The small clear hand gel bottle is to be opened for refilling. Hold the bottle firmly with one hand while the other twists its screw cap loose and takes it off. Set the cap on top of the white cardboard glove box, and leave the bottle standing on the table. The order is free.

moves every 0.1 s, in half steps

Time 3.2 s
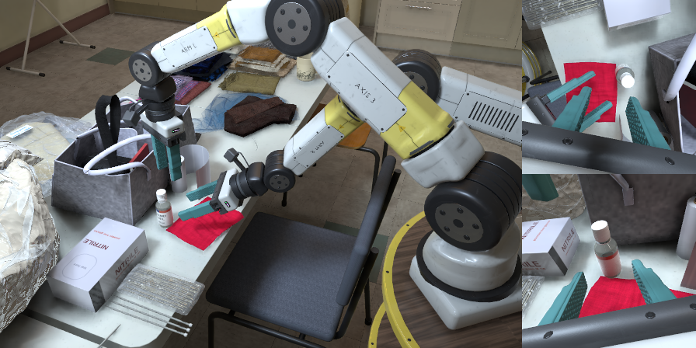C536 R452691478414549513515500599064e571595453 L446664477500600500435500576050e519561440

R504498498
hold
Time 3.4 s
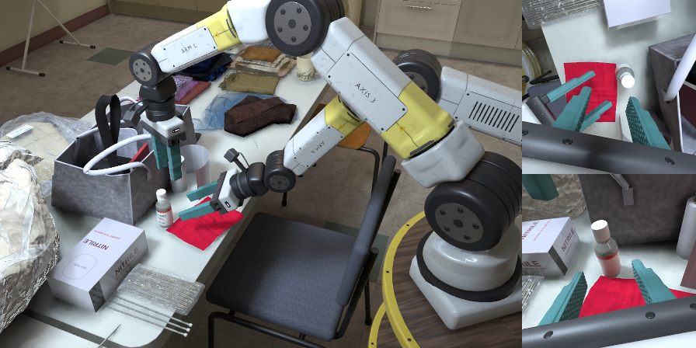C536 R452691478414549513515500599064e571595453 L446663477500600500435500576050e519561440

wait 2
R504496498 L503496497
L505496496
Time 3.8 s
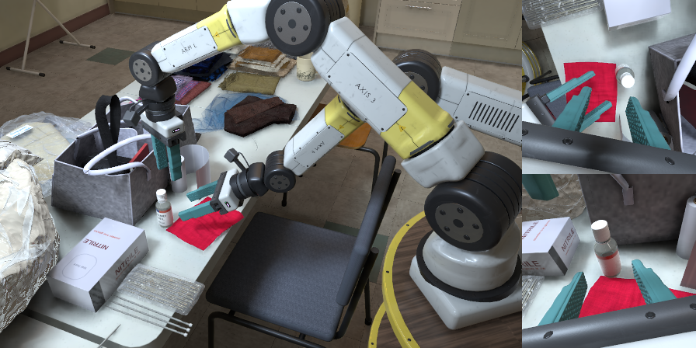C536 R452691478414549513515500599064e571595453 L446663477500600500434500576050e519561440

R504496498
hold
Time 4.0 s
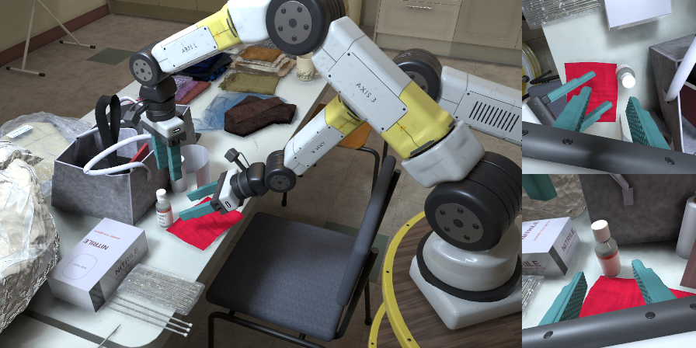C536 R452691478414549513515500599064e571595453 L446663477500600500434500576050e520561440

hold
R486504502
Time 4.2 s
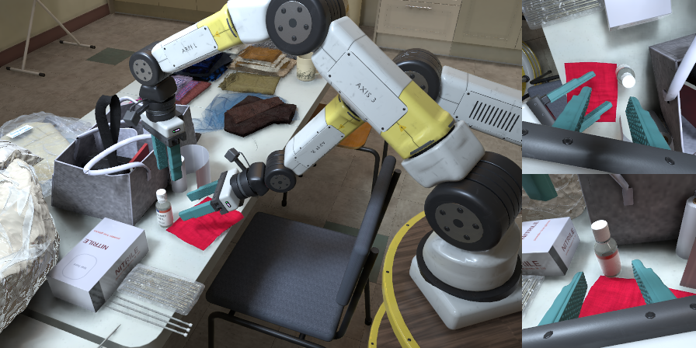C536 R452691478414548513515500599064e571595453 L446663477500600500434500576050e520561440

R467514505
R455524506 L502498499
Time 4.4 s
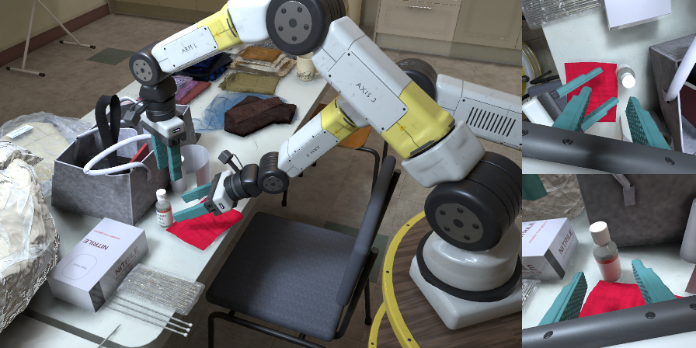C536 R448693479414549513515500599064e570600453 L446663477500600500434500576050e520561440

R448526505
R450526504498500501500
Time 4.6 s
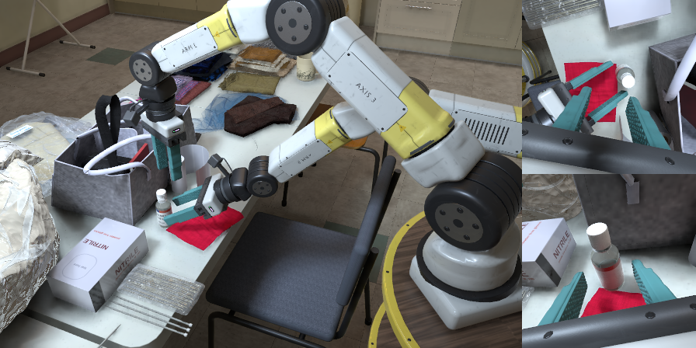C536 R440697480414549513515500599064e569609454 L446663477500600500434500576050e519561440

R456522504
R468516503
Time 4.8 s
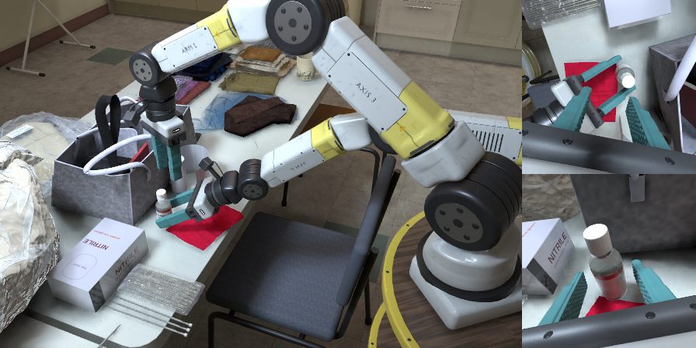C536 R435699481414549512515501599064e569620455 L446663477500600500434500576050e520561440

R484508503
R495502504
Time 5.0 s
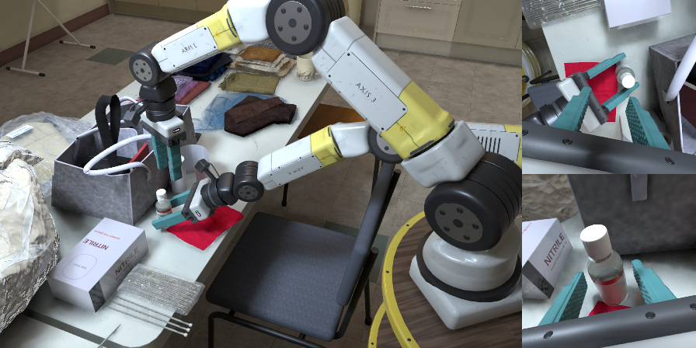C536 R434700481414549512515501599064e570626455 L446663477500600500434500576050e520561440

hold
hold
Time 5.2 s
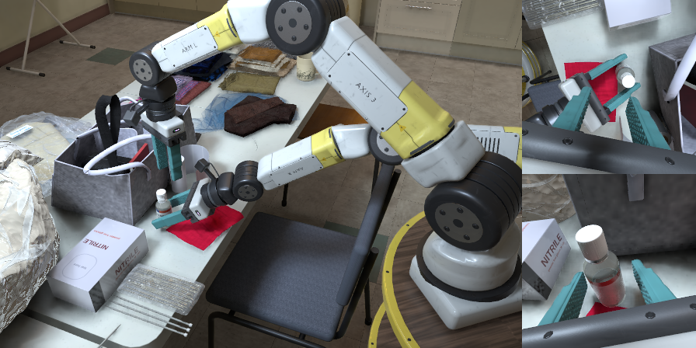C536 R434701482414549513515501599064e570628456 L446663477500600500434500576050e520561440

hold
hold
hold
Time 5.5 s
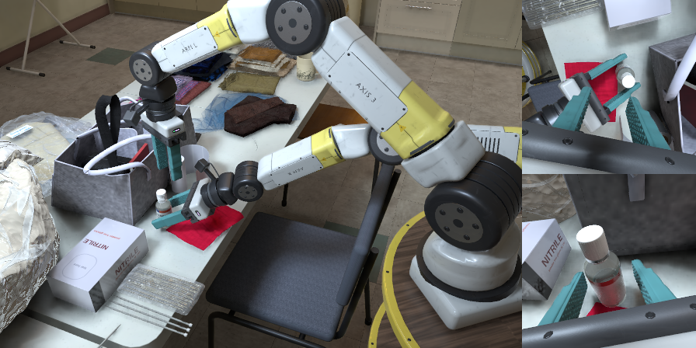C536 R434701482414549512515501599064e570628455 L446663477500600500434500576050e520561440

R506496493
R507496491
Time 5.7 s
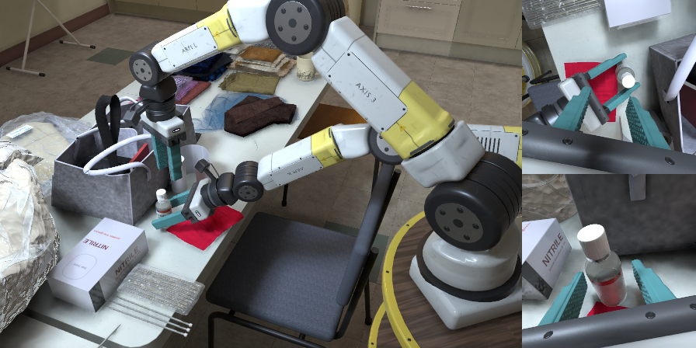C536 R434701481414549512515501599064e570628455 L446663477500600500434500576050e520561440

hold
hold
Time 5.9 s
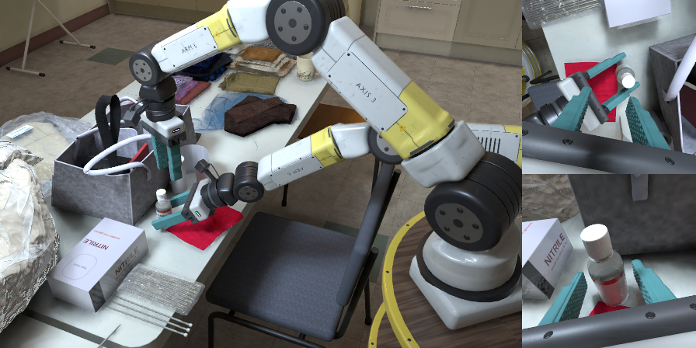C536 R434700481414549512515501599064e570627455 L446663477500600500434500576050e520561440

R506496498500500500460
R506496498500500500460
R506496498500500500460
hold
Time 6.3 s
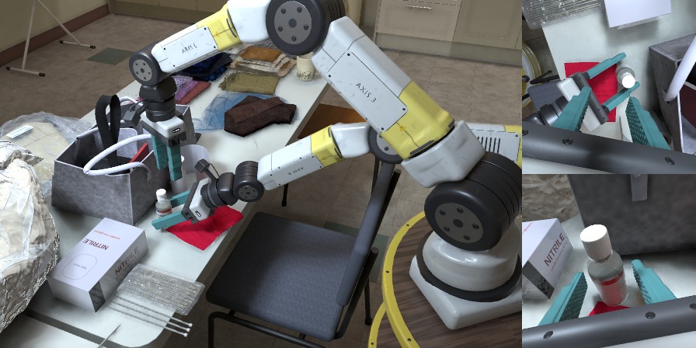C536 R434700481414549512515501599056e570627455 L446663477500600500434500576050e520561440

R505498496501500502460
R505498496501500502464
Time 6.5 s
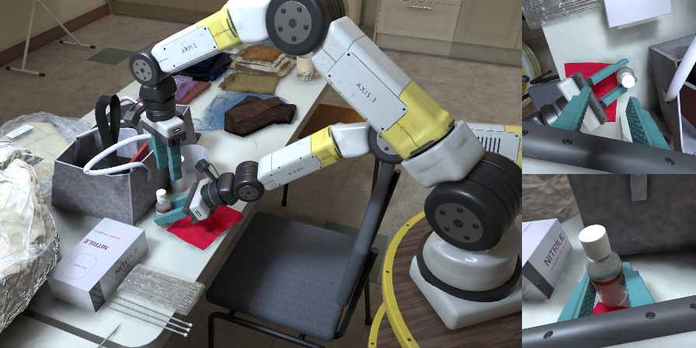C536 R434700481413548512515500599036e570627455 L446663477500600500434500576050e520561440

hold
R508492494 L504502498
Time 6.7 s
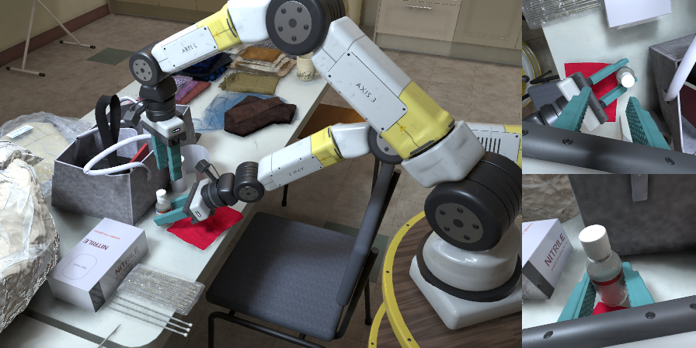C536 R434700481413548512514500599036e570627455 L446663477500600500434500576050e520561440

R512480493 L504508500
R521472489e491440484 L504518500
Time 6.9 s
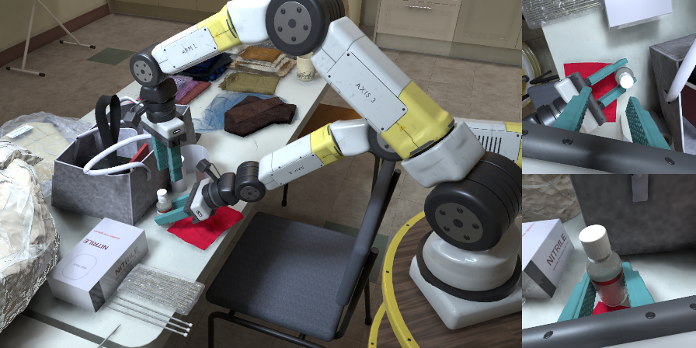C536 R435699480413548512515501599036e569623454 L446664477500600500434500576050e519561440

R536472482e490422476 L504528498
R539478485 L503534497
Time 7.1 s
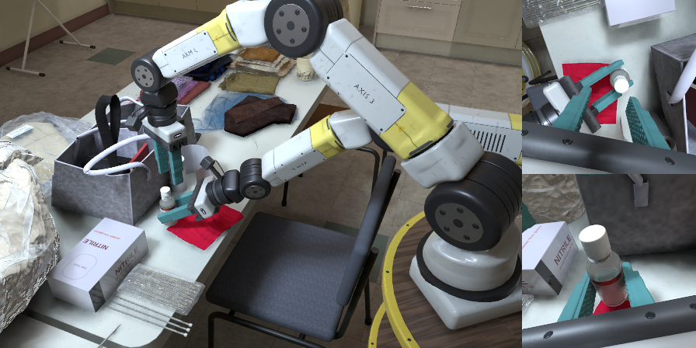C536 R437697479413548512514501599036e568613451 L446667477500600500434500576050e519563441

R534486488 L504536498
R522492490 L503534501
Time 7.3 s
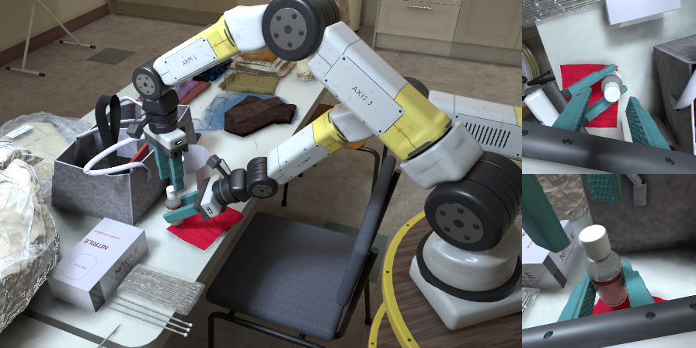C536 R442695478413548513515501599036e568607450 L446672477500600500434500576050e518564441

L502532499e490526513
R504496498 L502526499502498499500e492522512
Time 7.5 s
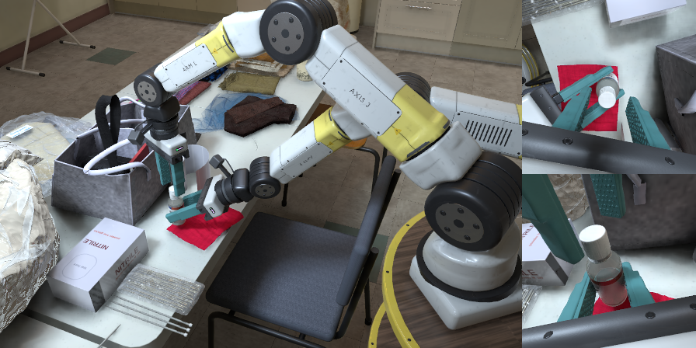C536 R443694477413548513515500599036e568606449 L446676477500600500434500575050e517566442

L504516498
L503506497500500500500
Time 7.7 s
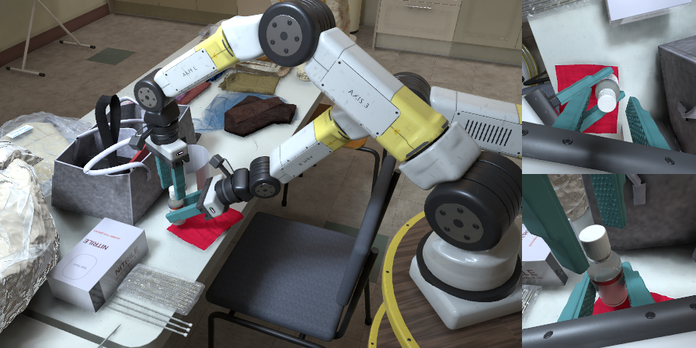C536 R443694477413548512515500599036e568605449 L446678477500600500434500575050e517567443

hold
L502498499
hold
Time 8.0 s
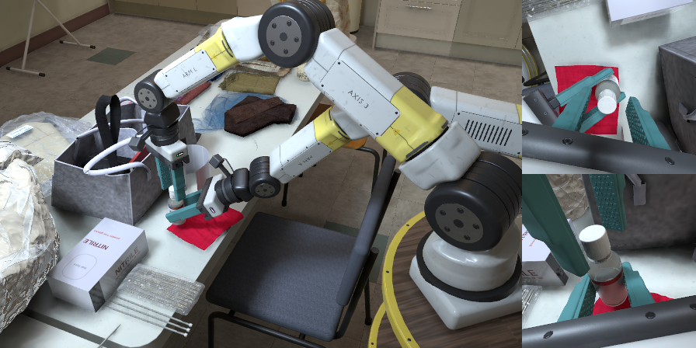C536 R443694477413548512515500599036e568605449 L446679477500600500434500575050e516568443

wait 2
R502498499
R501498502
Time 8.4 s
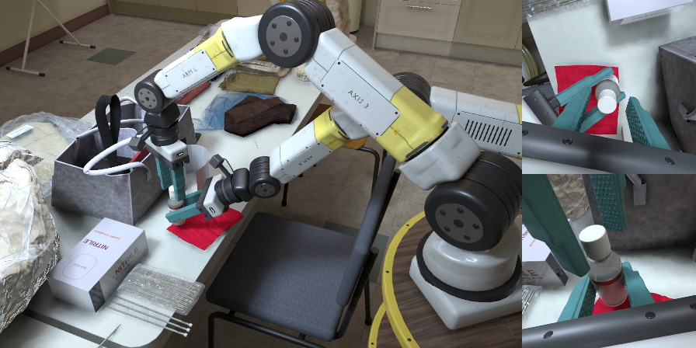C536 R443694477413548512514500599036e568606449 L446679477500600500434500575050e516568443

hold
hold
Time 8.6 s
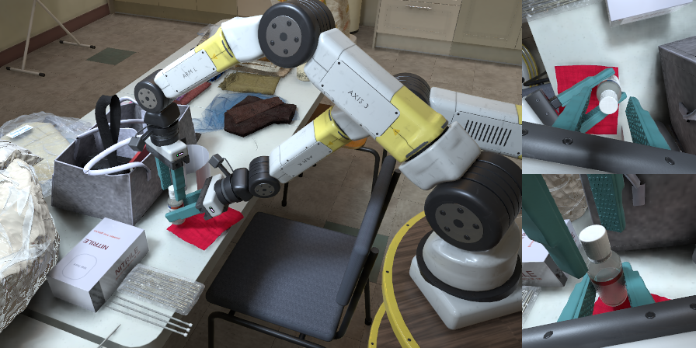C536 R442694478413548512515501599036e568606450 L446679477500600500434500575050e516568443

L504498498500500500460
L504498498500500500460
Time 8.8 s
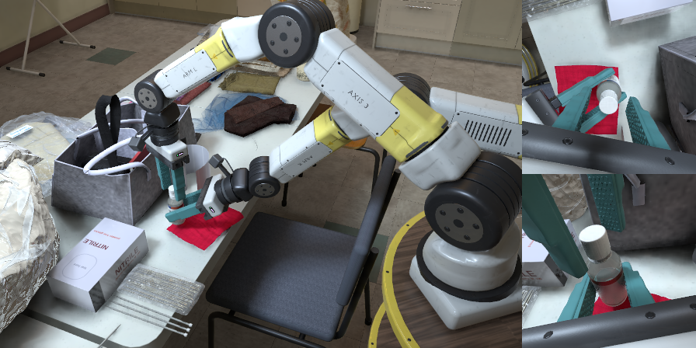C536 R442694478413548512515501599036e568606450 L446679477500600500434500575050e516568443

L502498499500500500460
hold
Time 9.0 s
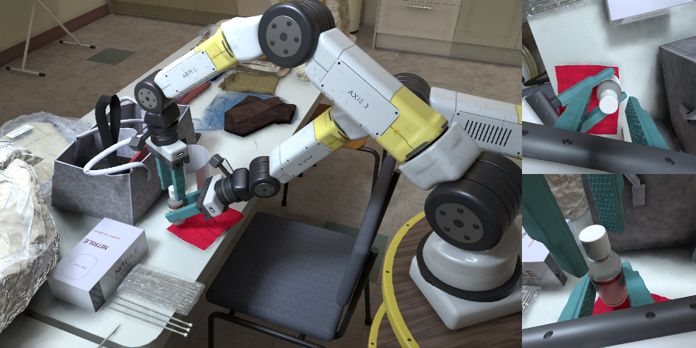C536 R442694478413548512515500599036e568606450 L446679477501600500434500575038e516568443

L501496497500500500462
hold
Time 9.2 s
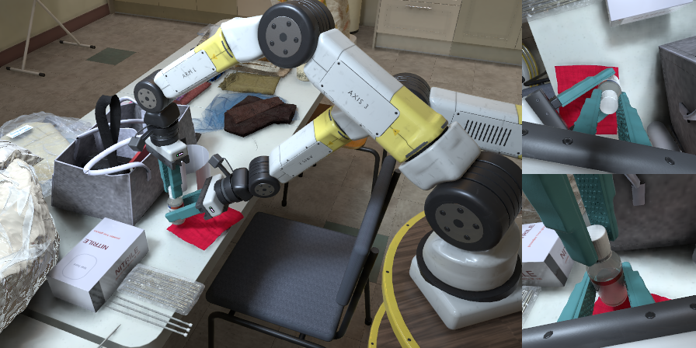C536 R442694478413548512515501599036e568606450 L446679477501600500434500575023e516568443

hold
L504498498500486500500
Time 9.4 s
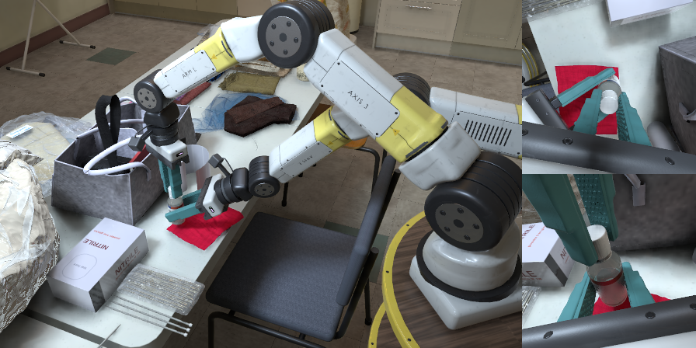C536 R442694478413548512514500599036e568606450 L446679477501600500433500574023e516568443

L504498498500464500500
L502496499500438500500
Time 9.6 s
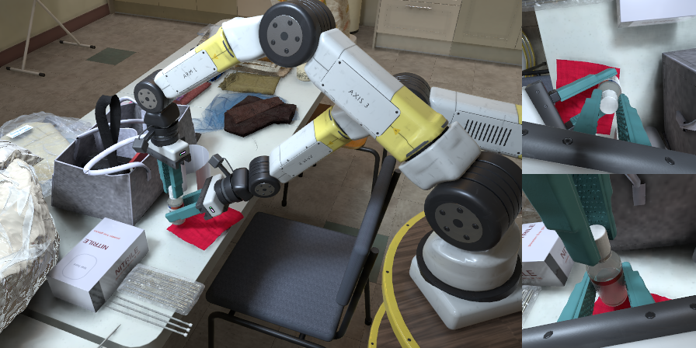C536 R442694478413548512514501599036e568606450 L446679477501600500421500561023e517568444

L502496499500414500500
R504498498500502500500 L502496499498400501500
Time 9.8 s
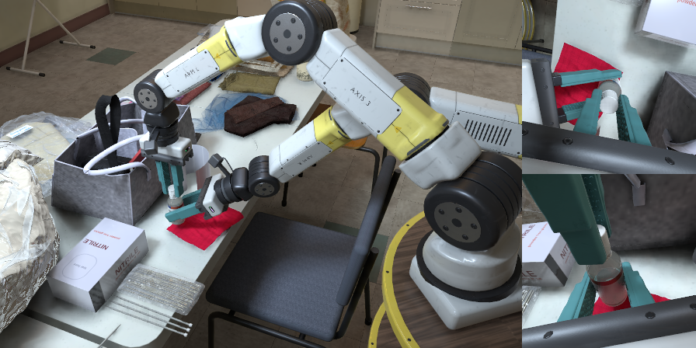C536 R442694478413549512515501599036e568606450 L446678477501600500404501529023e518568446

R504498498 L502498499498396501500
L502496499500394500500e514518531
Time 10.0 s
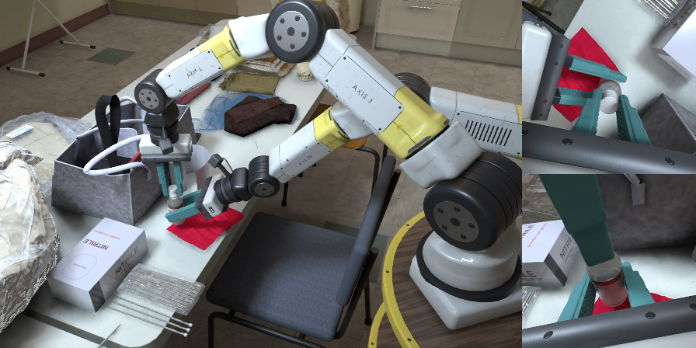C536 R442694478414549513515501599036e568606450 L446679477501600500401501489023e519569448

L502496499500392500500
L502496499498392501500
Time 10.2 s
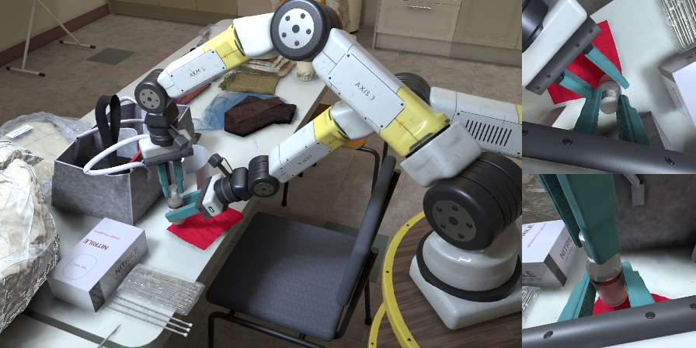C536 R442694478414549513515501599036e568606450 L446678477501600501414501450023e521570452

L501496497498392501500
L501496497498392501500
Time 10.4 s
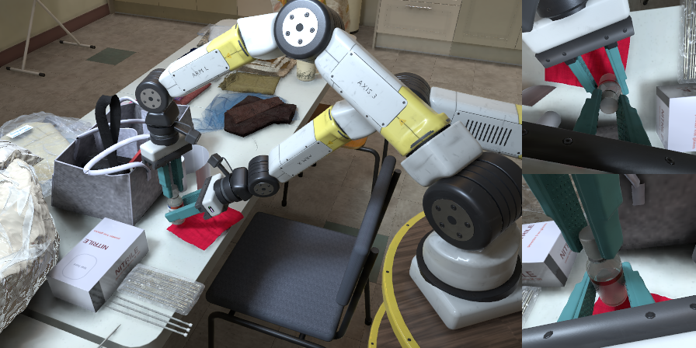C536 R442694478414549513515501599036e568606450 L446678477500600500441501419023e523572454

L501496497500394500500
L501496497500394500500e499512507
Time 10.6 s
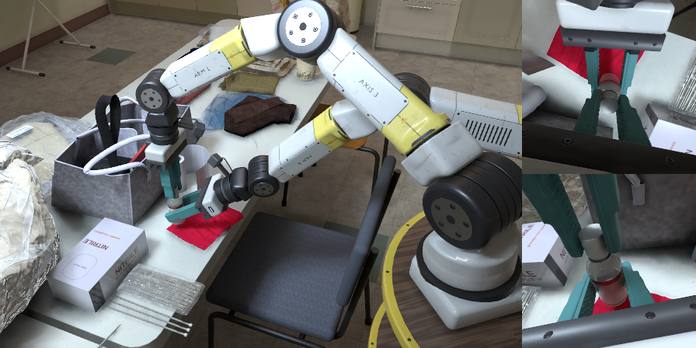C536 R442694478414549513515501599036e568606450 L446678477500600501478501402023e524573457

L501496497498392501500e493506499
L501496497500392500500e493506499
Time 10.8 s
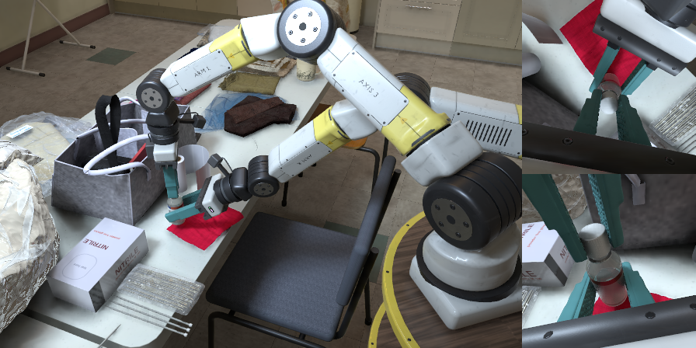C536 R442694478414549513515501599036e568606450 L446678477500600500509500400023e524573456

L501496497500392500500e494508501
L501496497499392498500e494508501
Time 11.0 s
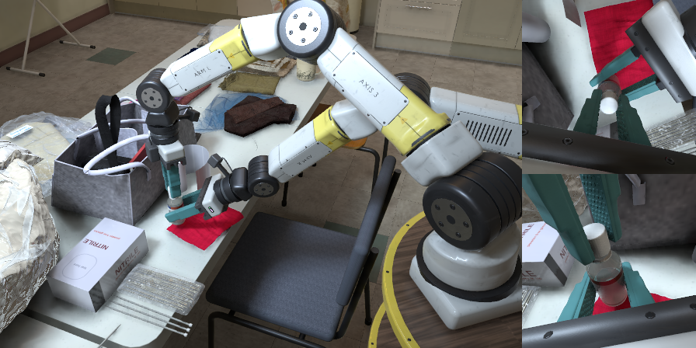C536 R442694478414549513515500599036e568606449 L446678477500600500558500418023e524573456

L501496497500392500500e494508501
L503496497500392500500e496506500
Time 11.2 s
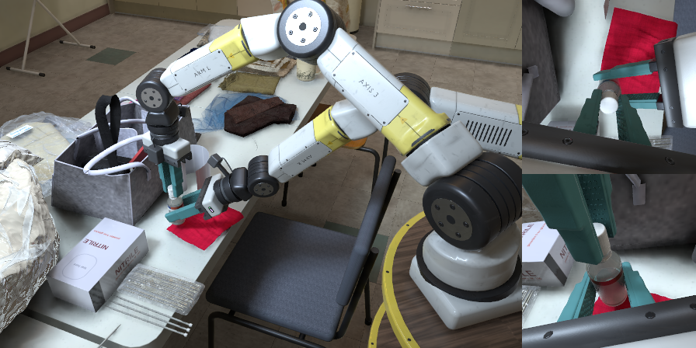C536 R442694478414549513515500599036e568606449 L446678477500600500586500448023e524573456

L503496497500392500500e496508500
L503496497500392500500e494508501
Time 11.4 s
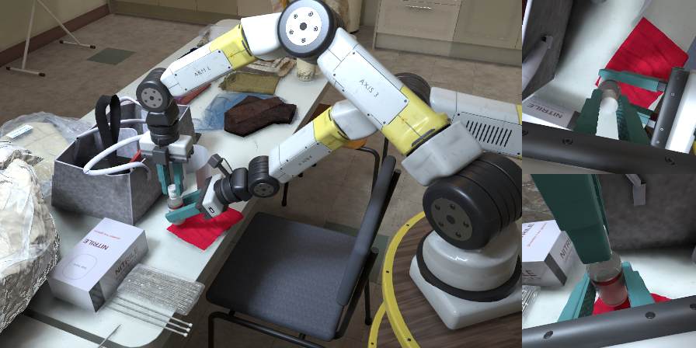C536 R442694478414549513515500599036e568606449 L446678477500600500599500488023e524573456

L501496497500392500500e494508501
L503496497500392500500e494508501
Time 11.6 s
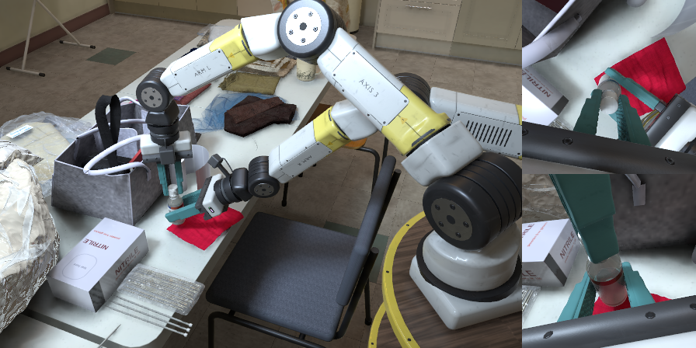C536 R442694478414549513515500599036e568606449 L446678477500600500596500529023e524573456

L503496497500392500500e494508501
L504496498500402500500e496508500
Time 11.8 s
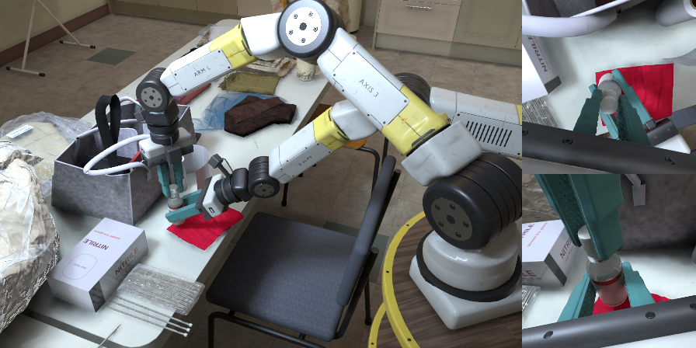C536 R442694478414549513515500599036e568606449 L446678477500600500577500564023e524573456

L504496498500416500500e496508502
L504496498500436500500e497510503
